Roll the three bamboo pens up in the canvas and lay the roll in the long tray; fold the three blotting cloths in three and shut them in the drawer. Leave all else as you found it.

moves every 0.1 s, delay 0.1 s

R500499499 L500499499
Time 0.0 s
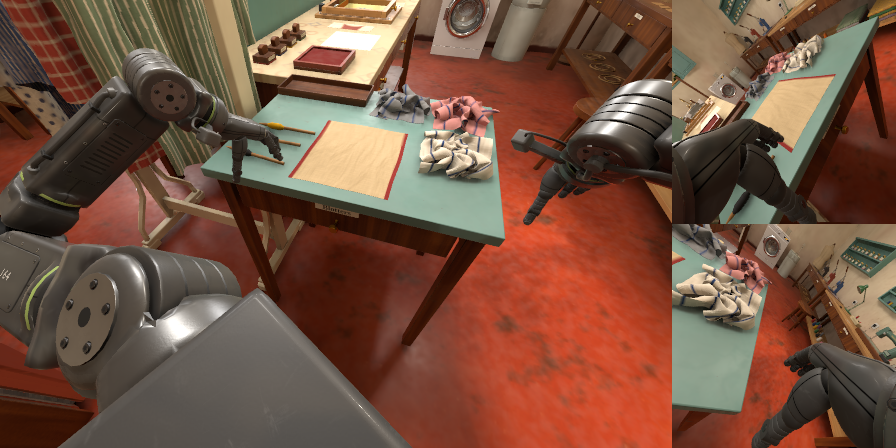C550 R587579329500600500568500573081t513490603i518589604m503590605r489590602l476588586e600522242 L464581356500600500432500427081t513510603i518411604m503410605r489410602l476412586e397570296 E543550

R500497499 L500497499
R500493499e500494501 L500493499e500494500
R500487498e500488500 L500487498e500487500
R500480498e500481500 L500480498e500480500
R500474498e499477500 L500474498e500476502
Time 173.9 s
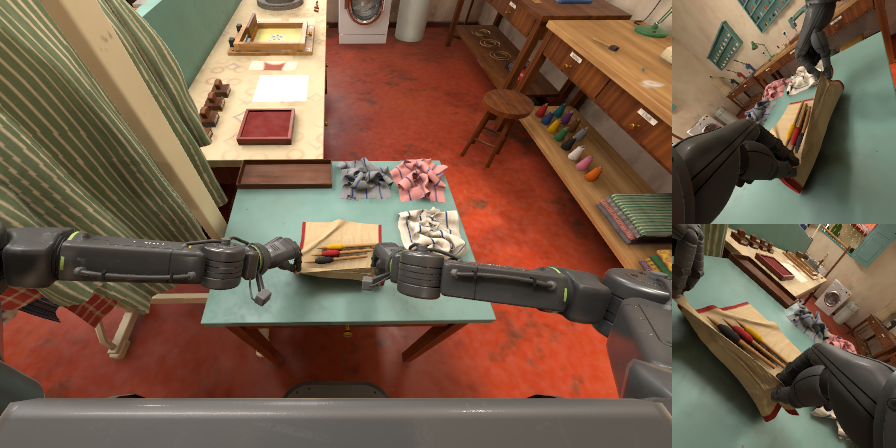C555 R527642319491600495491504600000t514535605i521542606m505541606r491536547l482535542e606590279 L478642321512599506434512426000t513465606i522459605m507458607r491464547l482465543e392567285 E500554

R502500520494502498500 L502499519494495505500
R502500520494502498500e492492514 L502499520494496505500
R502500520494501498500e492488517 L502499520494496504500
R503499520495501498500e492484519 L502499520494496504500
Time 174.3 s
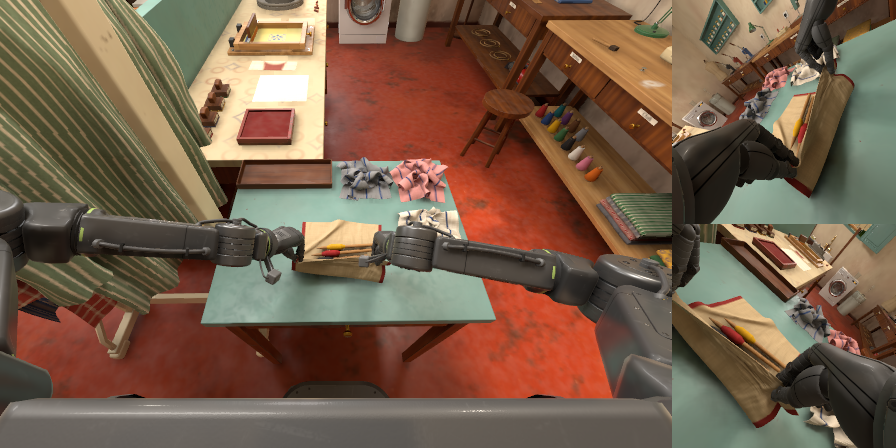C555 R527642325494599489494511599000t514535605i521543606m505541606r491536547l482535542e603588283 L478642326507600500438504422000t513465606i522459605m507458607r491464547l482465543e397563291 E500554

R503499520495501498500e492482520 L502499519494496504500
R502499520495502498500e491482519 L502499519494496505500
R502500521495502498500e490486517 L502500519495496504500
R502502521496502498500e489491514 L501501520495496503500
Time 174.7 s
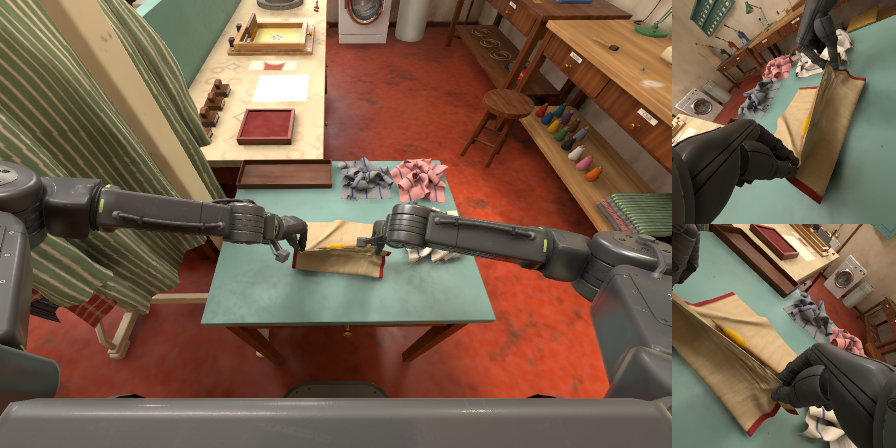C555 R528642332496598481496519598000t514535605i521543606m505541606r491536547l482535542e601583290 L479642334502600491442494419000t513465606i522459605m507458607r491464547l482465543e403558297 E500554

R502504521496501498500 L501503520496497503500
R503505522497501499500 L501505520496497502500e520494513
R502507522497501499500 L501507519496497502500e521495513
R503509522497501499500 L501509519497497502500e521499512
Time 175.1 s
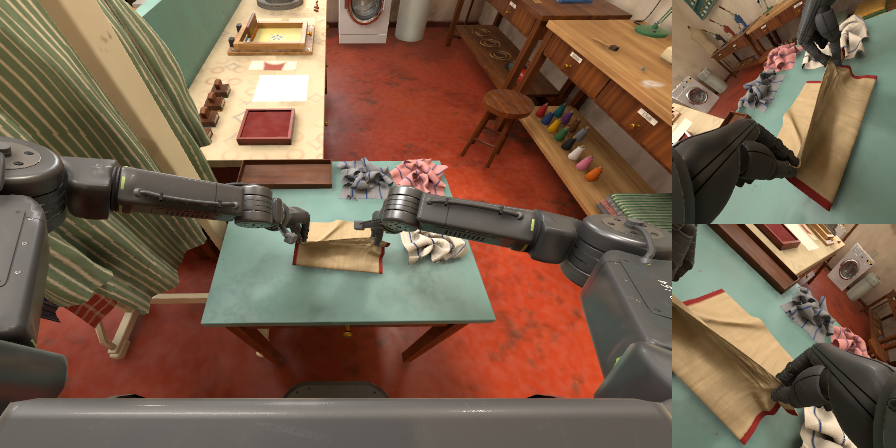C555 R528643339498597476498524597000t514535605i521543606m505541606r491536547l482535542e597580294 L479643340499599486445488417000t513465606i522459605m507458607r491464547l482465543e409555302 E500554

R502511519497501498500 L500510518497497502500e516506508
R502511517497501498500 L500510516497497502500e512513505
R501511513497501499500 L500510511496497502500
R501510510498501499500 L500510508497497502500
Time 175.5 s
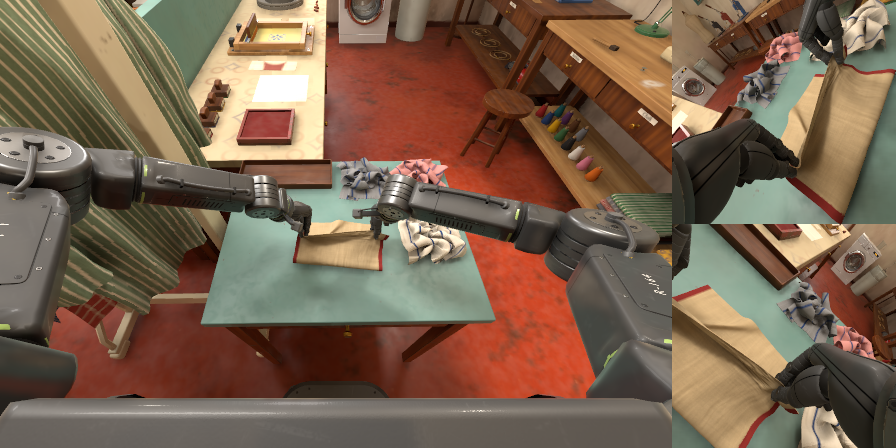C555 R529647347499596471499529596000t514535605i521543606m505541606r491536547l482535542e592581297 L480646347498598481449482416000t513465606i522459605m507458607r491464547l482465543e415556305 E500554

R501510506 L500510505
R502510503500500499500 L499510503
R501510502 L499510501
R501509502 L499509501
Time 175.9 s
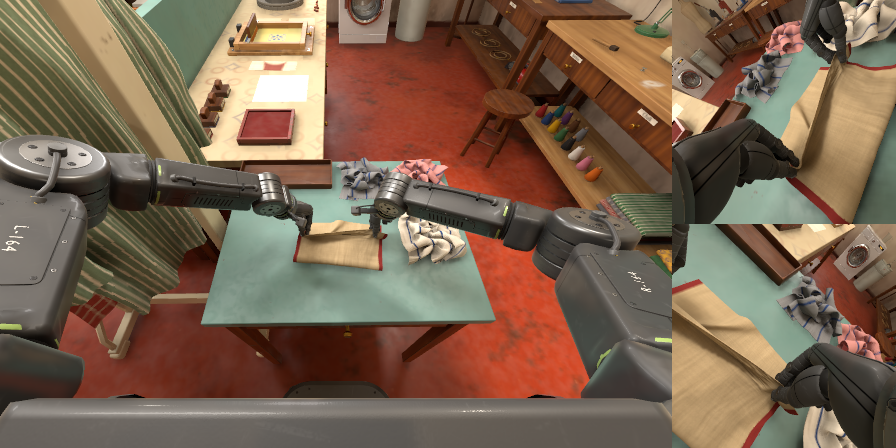C555 R529650349500595469500531595000t514535605i521543606m505541606r491536547l482535542e589582298 L480650350497597478451479415000t513465606i522459605m507458607r491464547l482465543e418559306 E500554

R501510501 L499509500
R502510501500500500500 L499509500
R502511500 L499510499
R501510500 L499510499
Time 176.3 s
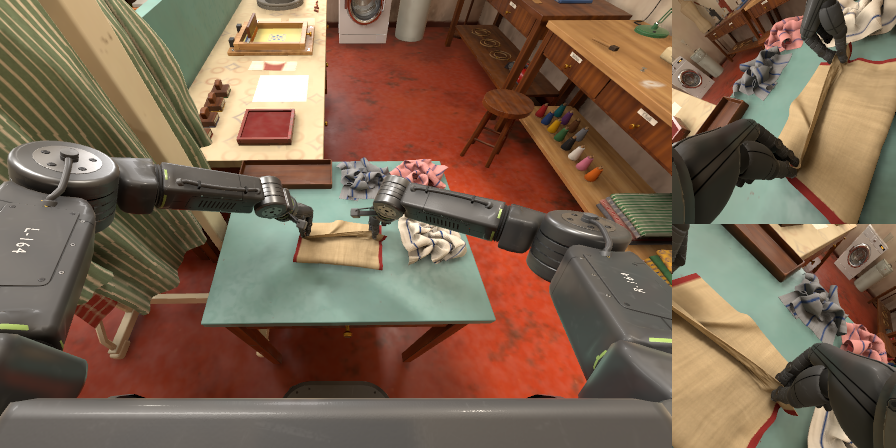C555 R529653350500595469500531595000t514535605i521543606m505541606r491536547l482535542e588584298 L480653351497597478451479415000t513465606i522459605m507458607r491464547l482465543e419562306 E500554

R501509499 L499509499
R501507499 L499507499
R501505499
hold
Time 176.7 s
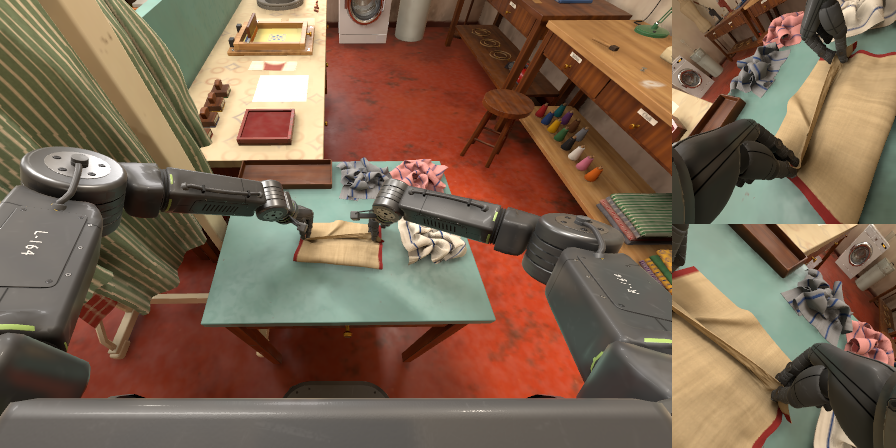C555 R529656351500595468500532595000t514535605i521543606m505541606r491536547l482535542e587585298 L480656351497597478451479415000t513465606i522459605m507458607r491464547l482465543e420564306 E500554

hold
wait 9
Rt500514495i497493497m500493496 L500500498t500486495i496506497m497509495r500500501
R501500500t500506497i498498499m500499497r500499503l501499502 L501500499t500494497i497501499m498503496r500501502l500500501
R501499501t499496499i500507500m500508499l501498505 L501500500t500504499i498493500m499494498r500501505l501501504
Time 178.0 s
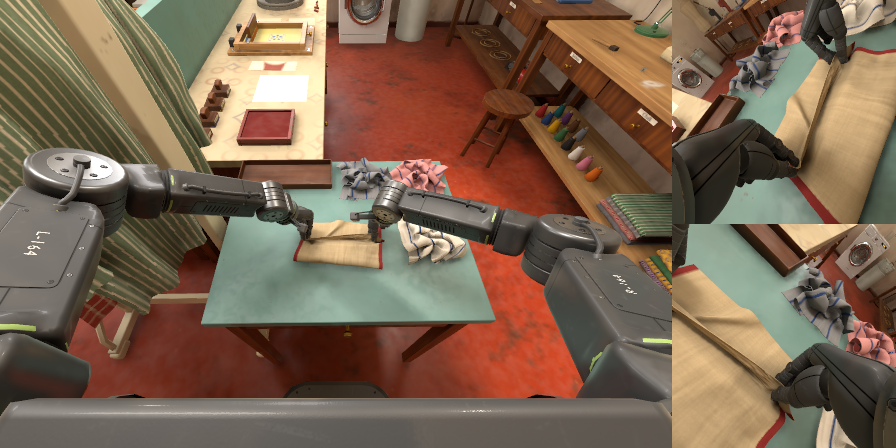C555 R528657351500595468500532595000t514535605i521543606m505541606r491536547l482535542e587585298 L480656351497598478451479415000t513465606i522459605m507458607r491464547l482465543e420564306 E500554

R501498502t499499499i500500499m500502499r500498507l501498507 L502500501t500501499i499498500m500501498r500501507l501502506
R500498503t498493500i500505499m500507500 L501500501t500505499i499495500m499496499r500501506
R500498503t499489500i499509500m500510500l500500503 L502499501500500500500t500509500i499492500m499492500
R500498503t499485500i500515500m500515500r500500502 L501499502t500515500i500486500m499485500l500500502
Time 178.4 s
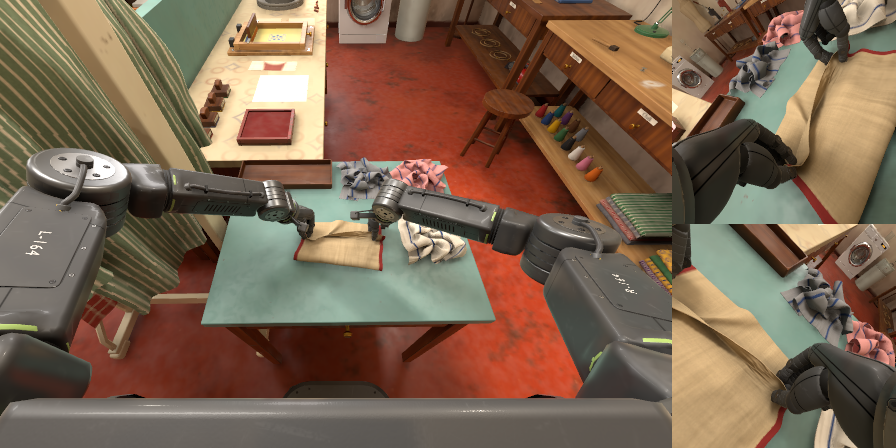C555 R529657352500595468500532595000t513533604i520546605m505546605r491534553l482533549e586585298 L480656352497597478451479415000t513467605i520455605m506455605r492466554l483467548e421564306 E500554

R500498503i500512500 L500498502t500514500i500487500m500487500r500500501
R500498503t500493500 L500498502t500509500
R500498503 L500498502
L500499502t500501500
